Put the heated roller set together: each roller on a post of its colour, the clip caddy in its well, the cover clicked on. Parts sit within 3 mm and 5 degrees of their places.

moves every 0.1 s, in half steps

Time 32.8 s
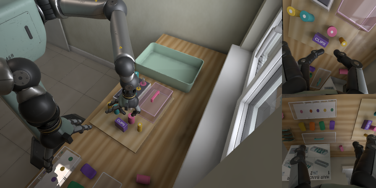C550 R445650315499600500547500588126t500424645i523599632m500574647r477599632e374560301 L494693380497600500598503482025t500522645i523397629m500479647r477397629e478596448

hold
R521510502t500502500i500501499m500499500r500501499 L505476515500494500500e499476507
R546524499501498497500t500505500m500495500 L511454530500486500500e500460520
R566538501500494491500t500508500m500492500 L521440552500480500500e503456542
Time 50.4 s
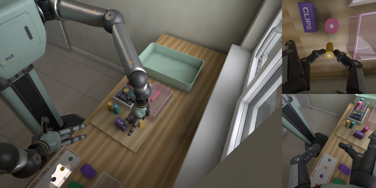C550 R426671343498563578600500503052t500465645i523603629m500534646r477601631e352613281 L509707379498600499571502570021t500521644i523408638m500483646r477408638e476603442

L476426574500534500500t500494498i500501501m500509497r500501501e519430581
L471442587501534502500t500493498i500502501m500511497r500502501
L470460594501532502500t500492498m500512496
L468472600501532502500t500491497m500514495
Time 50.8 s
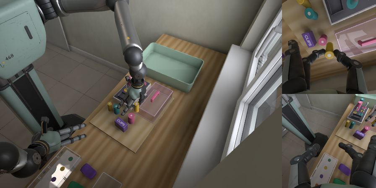C550 R426670343498563578600500503052t500465645i523603629m500534646r477601631e352613281 L503692397499600499587502549020t500521645i523413641m500483646r477413641e479590462

L467480602501534502500t500490497m500515494r500498499
L467484602501534502500i500497498
L466486601501532502500t500489497e488482591
L467488602501534502500e482484593
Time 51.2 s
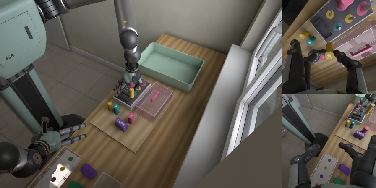C550 R426670343498563578600500503052t500465645i523603629m500534646r477601631e352613281 L496688419498600500597502525019t500521645i523415643m500483646r477412641e478585484

L468490595500532500500e479490586
L469492588501528502500
L478496569501518502500
L485500546500508500500
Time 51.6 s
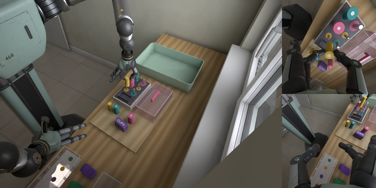C550 R426670343498563578600500503052t500465645i523603629m500534646r477601631e352613281 L490687438498600500600502505019t500520645i523415642m500483646r477412640e473584502

L491502524500504500500
hold
hold
hold
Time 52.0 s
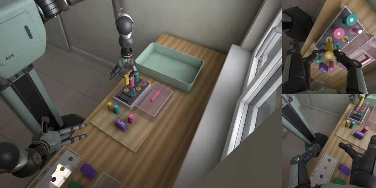C550 R426670343498563578600500503052t500465645i523603629m500534646r477601631e352613282 L489687441498600500600502503019t500520645i523415642m500483646r477412640e472585505

hold
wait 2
L497498499
hold
hold
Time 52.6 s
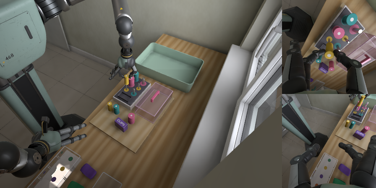C550 R426670343498563578600500503052t500465645i523603629m500534646r477601631e352613281 L489687440498600500600502503019t500520645i523414642m500483646r477412640e472585505

hold
L495508504
L492520508
L494528507e506530499
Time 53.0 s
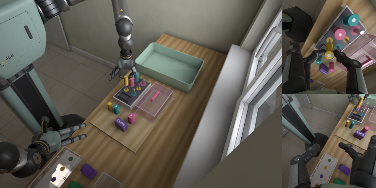C550 R426670343498563578600500503052t500465645i523603629m500534646r477601631e352613281 L489690441498600500600502503019t500520645i523414642m500483646r477412640e472586505

L497528503e507530497
L499530503
L498528501
L498528501
